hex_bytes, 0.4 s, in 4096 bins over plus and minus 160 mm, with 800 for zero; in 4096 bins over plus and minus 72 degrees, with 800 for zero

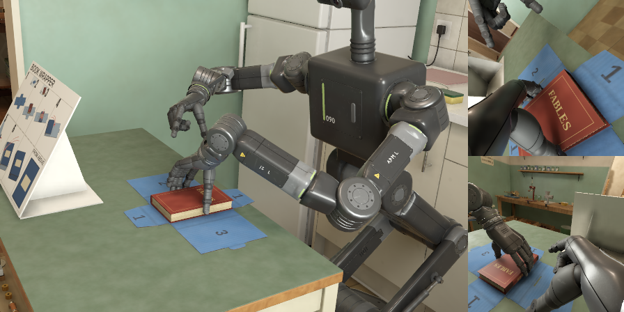R -89 468 1366, 18 77 -61, -70 -34 -63, 72, tips 15 -12 123, 15 106 124, 6 43 75, -10 40 66, -21 39 60. L -68 568 1204, -15 98 -9, 52 0 -85, 96, tips 15 14 122, 21 -109 122, 4 -108 125, -12 -107 122, -28 -101 103. Base. Camera 589, 2 35 94, 100 -5 0

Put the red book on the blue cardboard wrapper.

8008008008008008003FC8008008008008008008008008008008008008008008008027FD81580080080000C82F9927D88026EC7B47F97267F67FA76E7E37FF7F3802800800800
